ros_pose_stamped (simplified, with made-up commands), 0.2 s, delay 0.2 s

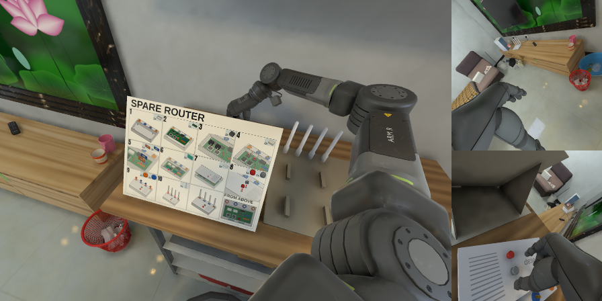R 497 -459 95, 0 0 -100, 52 85 0, 32, tips 14 16 128, 15 81 129, 6 44 74, -10 40 65, -22 39 59. L 297 417 327, 0 0 -100, -98 -17 0, 96, tips 15 12 123, 21 -106 124, 4 -106 125, -13 -107 122, -28 -104 102. Base. Head -39 40. Camera 112 -54 530, 52 -48 -71, -63 -77 7
right_pose: {position: {x: 0.4973, y: -0.4589, z: 0.0951}, orientation: {x: 0.271, y: 0.963, z: 0.000, w: 0.000}}
right_gripper: {position: 0.0316}
right_thumb: {thumb_x: 0.0137, thumb_y: 0.0157, thumb_z: 0.1275}
right_index: {index_x: 0.0154, index_y: 0.0811, index_z: 0.1288}
right_middle: {middle_x: 0.0061, middle_y: 0.0435, middle_z: 0.0738}
right_ring: {ring_x: -0.0097, ring_y: 0.0403, ring_z: 0.0652}
right_little: {little_x: -0.0215, little_y: 0.0392, little_z: 0.0586}
left_pose: {position: {x: 0.2967, y: 0.4174, z: 0.3273}, orientation: {x: -0.766, y: 0.643, z: -0.001, w: 0.000}}
left_gripper: {position: 0.0960}
left_thumb: {thumb_x: 0.0151, thumb_y: 0.0120, thumb_z: 0.1231}
left_index: {index_x: 0.0211, index_y: -0.1057, index_z: 0.1242}
left_middle: {middle_x: 0.0040, middle_y: -0.1062, middle_z: 0.1253}
left_ring: {ring_x: -0.0125, ring_y: -0.1069, ring_z: 0.1215}
left_little: {little_x: -0.0281, little_y: -0.1044, little_z: 0.1022}
base: {forward: 0.0000, left: 0.0000, turn_left: 0.000}
head: {pan: -0.686, tilt: 0.700}

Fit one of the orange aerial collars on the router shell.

right_pose: {position: {x: 0.4972, y: -0.4589, z: 0.0947}, orientation: {x: 0.271, y: 0.963, z: 0.000, w: 0.000}}
right_gripper: {position: 0.0730}
right_thumb: {thumb_x: 0.0148, thumb_y: -0.0132, thumb_z: 0.1223}
right_index: {index_x: 0.0155, index_y: 0.1066, index_z: 0.1235}
right_middle: {middle_x: 0.0061, middle_y: 0.0435, middle_z: 0.0734}
right_ring: {ring_x: -0.0097, ring_y: 0.0403, ring_z: 0.0661}
right_little: {little_x: -0.0214, little_y: 0.0392, little_z: 0.0591}
left_pose: {position: {x: 0.2965, y: 0.4175, z: 0.3272}, orientation: {x: -0.766, y: 0.643, z: -0.002, w: 0.000}}
